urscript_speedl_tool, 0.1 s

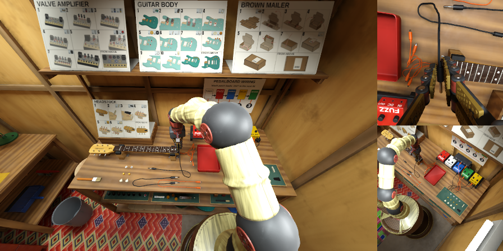R -65 718 513, 0 100 0, -99 0 -15, 12. Base. Camera 900, 0 71 71, 100 0 0

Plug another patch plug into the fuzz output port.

speedl(in_tool([-0.077, -0.152, -0.040, -0.03, -0.03, 1.49]), a=5)
rq_move(255)
set_base([0.000, 0.000, 0.00])
